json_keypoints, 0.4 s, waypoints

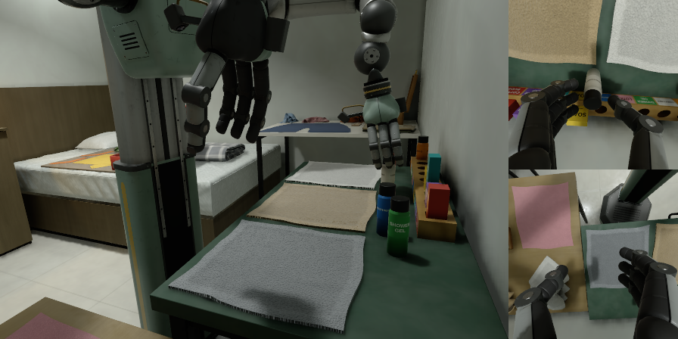R 420 -264 1070, -25 -7 -97, -26 97 0, 78, tips 0 -49 145, 23 47 147, 0 47 147, -23 47 147. L 474 234 940, 19 5 -98, -26 97 0, 45, tips 0 32 145, 23 -31 146, 0 -30 147, -23 -30 146. Base. Camera 696 -539 1121, -61 75 -25, 78 62 -5
{"right": {"points": [450.0, -256.3, 1186.4, 432.8, -311.7, 1070.5, 407.8, -216.9, 1070.3], "thumb": [0.0, -48.8, 145.1], "index": [23.0, 47.2, 146.6], "middle": [0.0, 46.9, 146.9], "ring": [-23.0, 47.2, 146.6]}, "left": {"points": [450.5, 227.9, 1057.5, 465.5, 265.0, 939.8, 482.3, 202.7, 940.1], "thumb": [0.0, 31.8, 144.5], "index": [23.0, -30.6, 146.1], "middle": [0.0, -30.4, 146.8], "ring": [-23.0, -30.0, 146.4]}, "base": [0.0, 0.0, 0.000]}

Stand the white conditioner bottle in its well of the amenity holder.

{"right": {"points": [449.9, -256.0, 1186.4, 432.9, -312.1, 1070.6, 407.6, -216.2, 1070.3], "thumb": [0.0, -49.7, 145.0], "index": [23.0, 47.2, 146.5], "middle": [0.0, 47.3, 146.9], "ring": [-23.0, 47.2, 146.5]}, "left": {"points": [451.5, 230.3, 1057.7, 469.9, 255.1, 940.1, 480.0, 217.5, 940.3], "thumb": [0.0, 18.2, 144.5], "index": [23.0, -16.6, 146.1], "middle": [0.0, -18.3, 146.8], "ring": [-23.0, -18.3, 146.4]}}
